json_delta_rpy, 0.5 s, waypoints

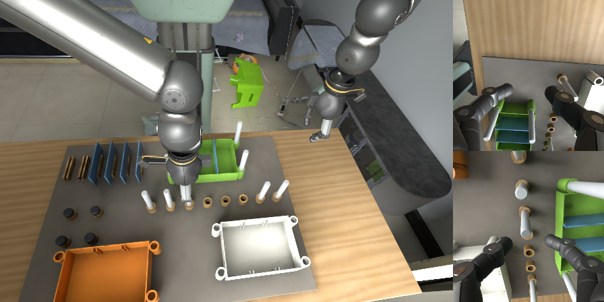R 511 -12 920, -5 -1 -100, -100 1 5, 38, tips 0 -29 145, 23 103 129, 0 27 147, -23 103 129. L 400 340 985, -1 0 -100, 100 0 -1, 38, tips 0 29 145, 23 -103 129, 0 -27 147, -23 -103 129. Base. Camera 778 10 1458, -55 14 -82, 12 99 9

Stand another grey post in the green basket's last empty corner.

{"right": {"position": {"x": 2.2, "y": 1.7, "z": -14.0}, "rotation": {"roll": -0.5, "pitch": 0.6, "yaw": 0.7}, "grip": 0.28, "thumb": {"thumb_x": 0.0, "thumb_y": 2.0, "thumb_z": 0.0}, "index": {"index_x": 0.0, "index_y": -0.5, "index_z": 0.0}, "middle": {"middle_x": 0.0, "middle_y": -3.0, "middle_z": 0.0}, "ring": {"ring_x": 0.0, "ring_y": 0.1, "ring_z": -0.3}}, "left": {"position": {"x": -0.5, "y": 0.1, "z": -0.2}, "rotation": {"roll": 0.4, "pitch": 0.4, "yaw": 0.5}, "thumb": {"thumb_x": 0.0, "thumb_y": -0.2, "thumb_z": -0.4}, "index": {"index_x": 0.0, "index_y": -0.1, "index_z": 0.2}, "middle": {"middle_x": 0.0, "middle_y": -0.2, "middle_z": -0.1}, "ring": {"ring_x": 0.0, "ring_y": 0.5, "ring_z": 0.4}}, "base": {"forward": -0.1, "left": -0.3, "turn_left": 0.0}}
